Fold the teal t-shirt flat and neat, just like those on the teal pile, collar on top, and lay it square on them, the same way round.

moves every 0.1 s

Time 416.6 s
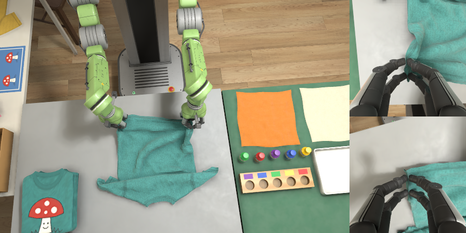C571 R441780337507600502599493486000t519493647i518509648m482510646r482494646e421734410 L517774335496598482401493488000t519504648i518489648m482492648r482508648e514724422

R502482486495491500500 L500489495
R502478482493489500500 L500486492501500500500
R502475479492488500500 L499485490501500500500
R502475479492489500500 L500483489501500500500
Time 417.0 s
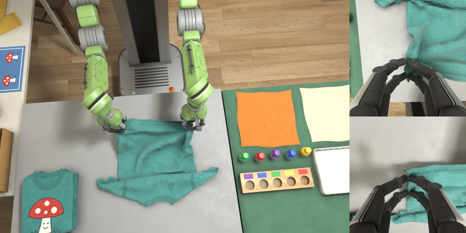C571 R442771329508599493600492502000t519493647i518509648m482510646r482494646e422730406 L517769332495599484401493488000t519504648i518489648m482492648r482508648e514721418

R502476478493491500500 L500482488501500501500
R502478478495493500500 L500482488
R502478478496495500500 L501482486
R503478477497498500500 L502481484499500499500
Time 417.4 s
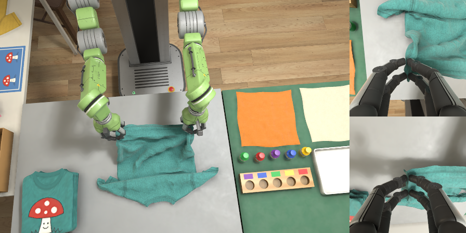C571 R443762319509599487599493514000t519493647i518509648m482510646r482494646e423725399 L517762326494599485401493488000t519504648i518489648m482492648r482508648e515715411

R503479476498500500500 L502479482498500499500
R503480476498500500500 L502479481498500500500
R502484480 L503482483498500500500
R502488486 L503487488
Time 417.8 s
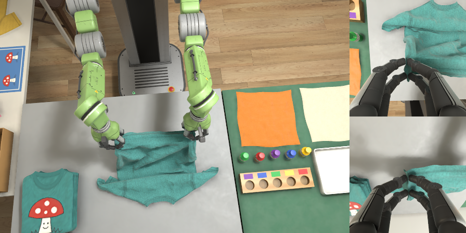C571 R444754308509598485599493514000t519493647i518509648m482510646r482494646e425717390 L519754317495598483401493489000t519504648i518489648m482492648r482508648e516709404

R501493494 L501492495
R500496500499500500500
hold
R500499502
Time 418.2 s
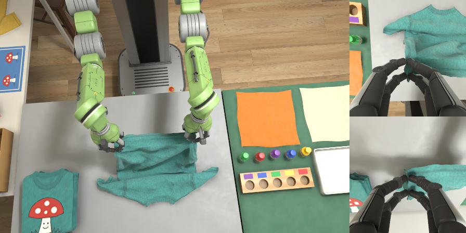C571 R444752306509598484599494514000t519493647i518509648m482510646r482494646e425716389 L519752316495598482401493489000t519504648i518489648m482492648r482508648e516707403

hold
hold
R499496501 L500496501
R499490501e500490499 L500490501e500493498
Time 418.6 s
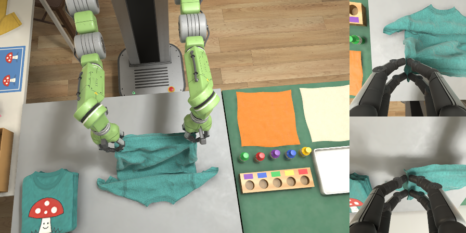C571 R444752306509598484599494514000t519493647i518509648m482510646r482494646e425716388 L519752316495598482401493489000t519504648i518489648m482492648r482508648e516707403

R499482501e500483499 L500482502e500486498
R500475502e500478498 L500476502e500480498
R500475502e500478498 L500476502e500478498
R500478501e500479498 L500478501e500478498
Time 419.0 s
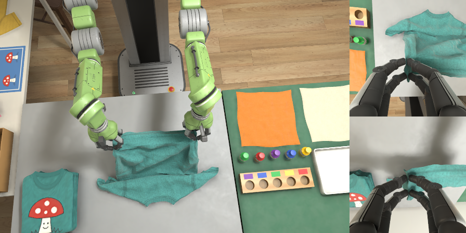C571 R444743306509598484599493514000t519493647i518509648m482510646r482494646e425707388 L519743316495598482401493489000t519504648i518489648m482492648r482508648e516700402

R499481501e500480499 L500480501e500480498
R499480501e500479499 L500480501e500480498
R499479501e500479499 L500480501e500480499
R499480502e500480499 L500480502e500480499
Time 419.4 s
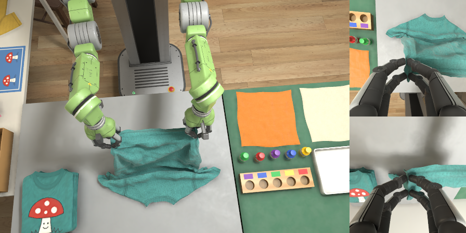C571 R444735306509598484599493514000t519493647i518509648m482510646r482494646e425699388 L519735316495598482401493489000t519504648i518489648m482492648r482508648e516691402

R500480502e500480499 L500480502e500480499
R500480501e500480499 L500480502e500480498
R500480501e500480498 L500480501e500480498
R499482501e500481499 L500482501e500482498
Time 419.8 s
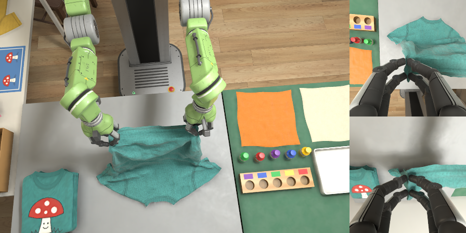C571 R444727306509598484599493514000t519493647i518509648m482510646r482494646e425691388 L519727316495598482401493489000t519504648i518489648m482492648r482508648e516683402

R499487501e499484500 L499488501e500485499
hold
hold
hold
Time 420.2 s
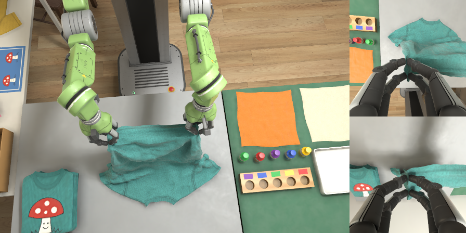C571 R444724306509598484599493514000t519493647i518509648m482510646r482494646e425687389 L519724316495598482401493489000t519504648i518489648m482492648r482508648e516679403

hold
hold
L500498502
hold
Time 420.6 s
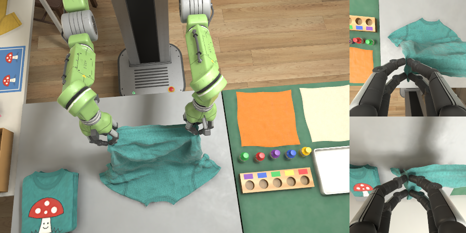C571 R444724306509598484599494514000t519493647i518509648m482510646r482494646e425687389 L519724316495598482401493489000t519504648i518489648m482492648r482508648e516679403

hold
hold
hold
hold
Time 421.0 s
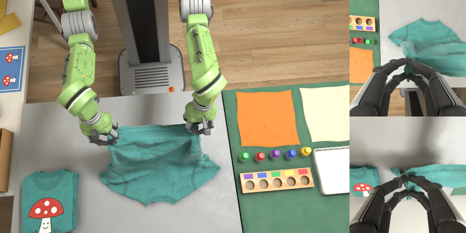C571 R444723306509598484599493514000t519493647i518509648m482510646r482494646e425687389 L519724316495598482401493489000t519504648i518489648m482492648r482508648e516679403

hold
hold
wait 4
R499503508499500500500 L499502508499500500500
R498507516 L498506515498500500500
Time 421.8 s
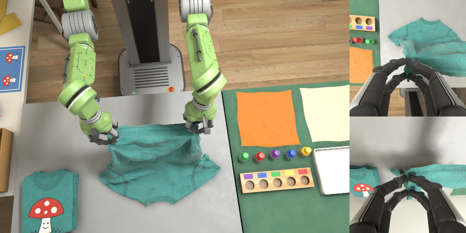C571 R444724307509598483599494514000t519493647i518509648m482510646r482494646e425688390 L519724316495598482401493489000t519504648i518489648m482492648r482508648e516680404

R497511525498500499500 L497511524498500499500
R495514529497500499500 L496514529497500499500
R495517531497500500500 L496517531497500500500
R495518531497500500500 L496519531498500500500
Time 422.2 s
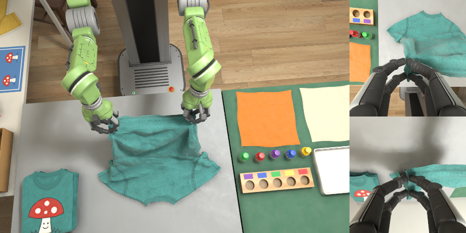C571 R443731320510597479599493514000t519493647i518509648m482510646r482494646e423698401 L517731329496597477401493489000t519504648i518489648m482492648r482508648e514689416

R496520529498500500500 L497520529498500499500
R496521528499500500500 L497520528498500500500
R496521527 L496521527
R496522527 L496522527500500501500
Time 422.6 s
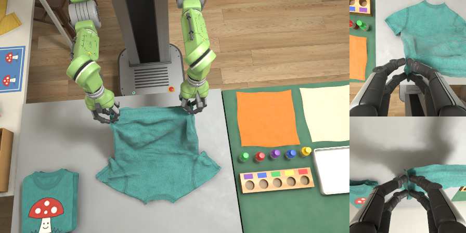C571 R441739330510597477599493514000t519493647i518509648m482510646r482494646e420707414 L516739339496597475401493489000t519504648i518489648m482492648r482508648e513696430

R497523527501500500500 L496523527501500502500
R497524527 L497524527
R496524526501500500500 L497524526501501502500
R496524525502499500500 L497525525501501502500
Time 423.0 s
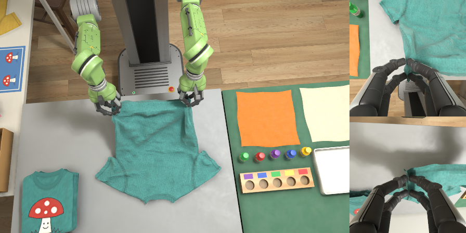C571 R440750342510597478599493514000t519493647i518509648m482510646r482494646e418713426 L514750351492597476401490490000t519504648i518489648m482492648r482508648e513701441

R497525524e497504512 L497525524501500502500e499513520
R497526522501500500500 L498526523502500501500
R497527522502500501500 L498527522503500502500
R497527521503500501500 L498527520503500503500
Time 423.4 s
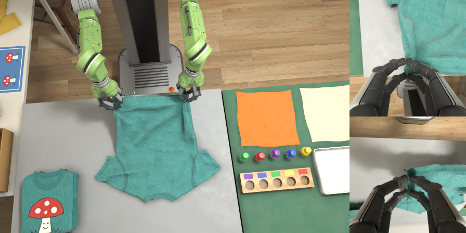C571 R439760350510598481599493514000t519493647i518509648m482510646r482494646e416716436 L513760360490597478401488490000t519504648i518489648m482492648r482508648e512705450

R497528519504500501500 L499528520504501504500
R498529518505500500500 L499529518504501504500
R498530517505500500500 L499530518504500504500
R497530517505500501500 L500530517504500504500
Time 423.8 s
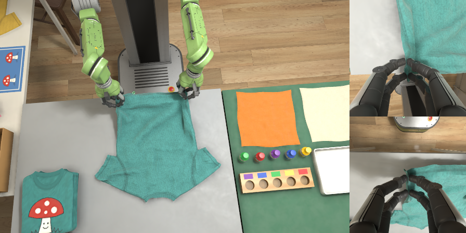C571 R438775359509599489599493513000t519493647i518509648m482510646r482494646e415718441 L513775368484598485402482489000t519504648i518489648m482492648r482508648e512708454

R497530516505500501500 L500531515505501504500
R498529513506500501500 L501530513505501505500
R499525510505500501500 L501524511505500504500
R499518507503500500500 L501518508504500503500
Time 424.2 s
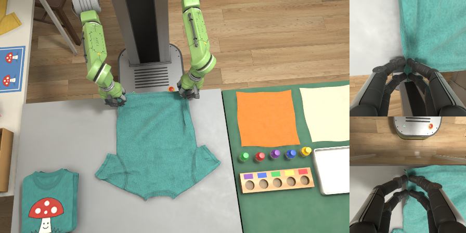C571 R437787364507600496599493513000t519493647i518509648m482510646r482494646e415720441 L513786373478597493403477489000t519504648i518489648m482492648r482508648e512710453

R499509505502500500500 L501509504
R499502502
L500499501
hold
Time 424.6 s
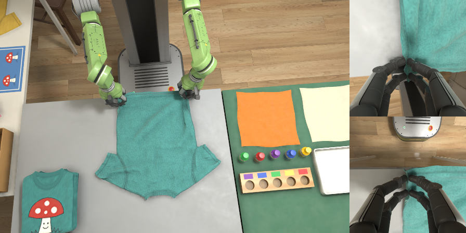C571 R437788365507600498599493513000t519493647i518509648m482510646r482494646e415720441 L513788374477597493404476489000t519504648i518489648m482492648r482508648e513711452

hold
L502500501t500466476i500547465m500545465r500455465
L503501501t500476483i500537475m500535476r500465476
L504502501t500496494i500515492m500512492r500488492
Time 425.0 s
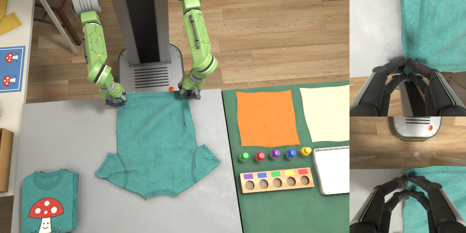C571 R437788364507600498599493513000t519493647i518509648m482510646r482494646e415720441 L514788374477597493404476489000t519505648i518490648m482492648r482508648e513711452

L504501501t500510498i500496498m500493498r500506498
L503500502t500511499i500492499m500490499r500509499
Lt500511500i500490500m500489500r500510500
R500500501 Lt500505501i500494501m500494501r500506501
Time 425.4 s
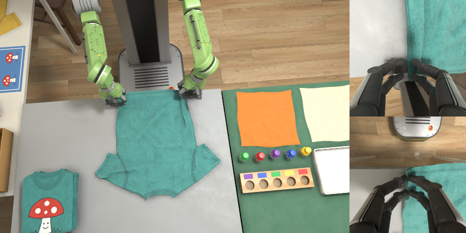C571 R437788365507600498599493513000t519493647i518509648m482510646r482494646e415720441 L515789374477597493404476489018t519517646i518484646m482483646r482516646e513711452

L500499500t500501501i500498501m500499501r500502501
hold
Lt500499500i500501500r500499500
hold
hold
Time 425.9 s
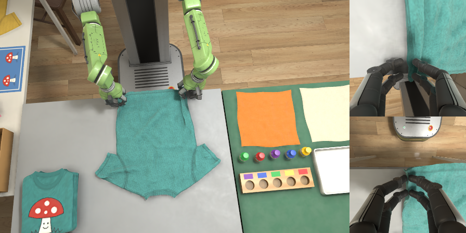C571 R437788364507600498599493513000t519493647i518509648m482510646r482494646e415720441 L515789374477597493404476489018t519517647i518483647m482483647r482517647e513711452

L508500503500500501500
L516499504
L517492501
L512483497
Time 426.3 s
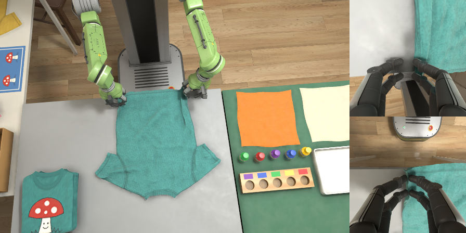C571 R437788365507600498599493513000t519493647i518509648m482510646r482494646e415720441 L520788375476597493404475489018t519517647i518483647m482483647r482517647e514710451

L506477492499500499500
L500474489497500498500
L496476487496499497500
L492479485495499496500
